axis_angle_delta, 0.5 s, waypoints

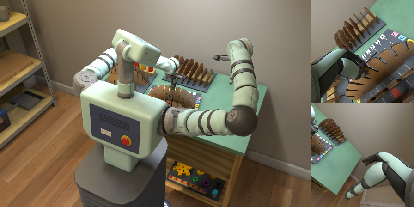R 336 -353 473, 0 0 -100, 100 0 0, 81, tips 13 -10 103, 18 89 104, 3 90 105. L 544 5 131, -19 0 -98, -96 -20 19, 1, tips 13 -34 104, 18 -47 104, 2 -48 105. Base. Camera -682 -499 1190, 66 34 -67, 45 -89 0

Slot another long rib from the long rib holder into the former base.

right position: -0.1 0.0 0.0
left position: -2.4 -1.1 -0.3; rotation: 0.30 -0.95 0.00 11.6; gripper: 0.0; thumb: 0.2 -1.6 -0.7; index: -0.1 0.9 -0.4; middle: 0.1 0.4 -0.2
base: 0.0 0.0 0.0
